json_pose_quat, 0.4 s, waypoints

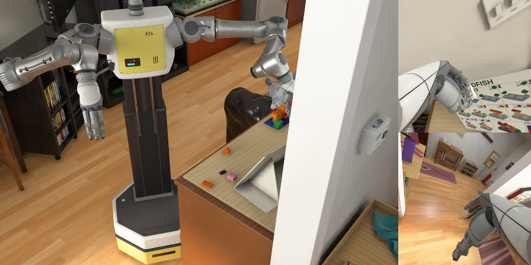R 659 -198 457, 0 0 -100, 100 0 0, 104, tips 9 -10 133, 25 112 135, 7 113 135, -11 113 131. L 582 557 331, 0 0 -100, -62 -78 0, 25, tips 15 -28 133, 26 -70 135, 8 -70 135, -11 -47 60. Base. Camera 1816 -110 1187, -80 18 -57, 22 97 -2
{"right": {"position": [0.659, -0.198, 0.457], "rotation": [0.000, -0.707, -0.707, 0.001], "gripper": 0.104, "thumb": [0.009, -0.010, 0.133], "index": [0.025, 0.112, 0.135], "middle": [0.007, 0.113, 0.135], "ring": [-0.011, 0.113, 0.131]}, "left": {"position": [0.582, 0.557, 0.331], "rotation": [0.000, -0.944, 0.330, 0.001], "gripper": 0.025, "thumb": [0.015, -0.028, 0.133], "index": [0.026, -0.070, 0.135], "middle": [0.008, -0.070, 0.135], "ring": [-0.011, -0.047, 0.060]}, "base": [0.000, 0.000, 0.000]}

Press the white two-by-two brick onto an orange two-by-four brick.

{"right": {"position": [0.659, -0.199, 0.457]}, "left": {"gripper": 0.011, "thumb": [0.018, -0.061, 0.121], "index": [0.023, -0.053, 0.129], "middle": [0.006, -0.054, 0.128], "ring": [-0.011, -0.046, 0.060]}, "base": [-0.075, 0.039, 0.217]}
